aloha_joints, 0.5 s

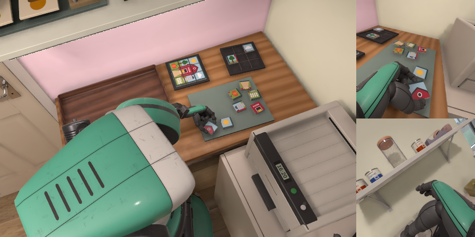R joints 13 9 3 134 26 -52 66, 517 -148 379, 60 78 -15, 79 -56 26, 96, tips 15 -12 123, 21 106 124, 4 106 125, -13 107 122, -28 104 102. L joints -64 5 38 136 70 -28 19, 233 376 40, 52 -48 -71, -67 -74 1, 27, tips 15 -16 124, 15 -74 125, 6 -43 68, -10 -40 60, -21 -40 54. Torso joints 324. Base. Camera 152 -181 1096, -4 50 -87, 100 -4 -7
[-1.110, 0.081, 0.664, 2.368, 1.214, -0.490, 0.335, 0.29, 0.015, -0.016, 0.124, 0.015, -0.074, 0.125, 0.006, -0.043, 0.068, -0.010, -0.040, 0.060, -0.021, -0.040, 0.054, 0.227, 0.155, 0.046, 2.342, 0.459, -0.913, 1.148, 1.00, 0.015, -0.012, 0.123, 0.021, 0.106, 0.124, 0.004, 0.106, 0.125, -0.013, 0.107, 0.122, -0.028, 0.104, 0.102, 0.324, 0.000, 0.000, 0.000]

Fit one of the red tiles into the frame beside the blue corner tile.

[-0.922, 0.136, 0.799, 2.284, 1.043, -0.614, 0.609, 0.13, 0.016, -0.030, 0.122, 0.016, -0.061, 0.122, 0.006, -0.043, 0.064, -0.010, -0.040, 0.058, -0.021, -0.040, 0.052, 0.227, 0.154, 0.046, 2.342, 0.459, -0.913, 1.148, 1.00, 0.015, -0.012, 0.123, 0.021, 0.106, 0.124, 0.004, 0.106, 0.125, -0.013, 0.107, 0.122, -0.028, 0.104, 0.102, 0.324, 0.000, 0.000, 0.000]
